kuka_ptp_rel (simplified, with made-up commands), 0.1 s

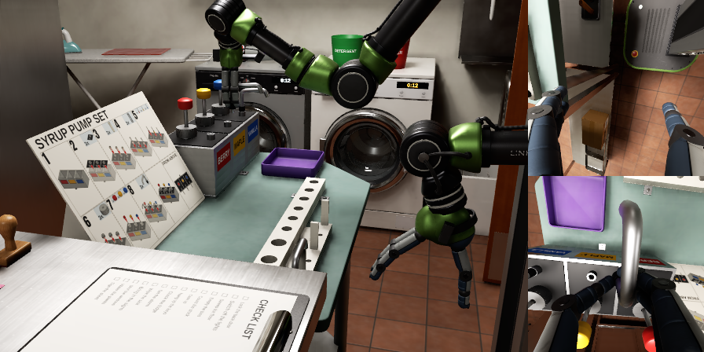R joints 2 28 95 -42 -109 -119, 606 -306 1017, -1 0 -100, -15 99 0, 3, tips 0 -10 142, 12 10 146, -12 12 146. L joints -4 -53 138 1 -110 2, 130 219 846, 25 0 -97, -97 3 -25, 126, tips 0 75 145, 12 -74 147, -12 -74 147. Torso joints 661. Base. Camera 181 1076 1340, 23 -91 -34, -97 -24 -1

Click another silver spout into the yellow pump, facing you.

R: PTP_REL {A1 0.78, A2 0.95, A3 -2.85, A4 -0.05, A5 0.67, A6 1.99}
R: GRIP(0.0)
L: PTP_REL {A1 0.11, A2 -0.01, A3 0.00, A4 -0.04, A5 0.02, A6 -0.12}
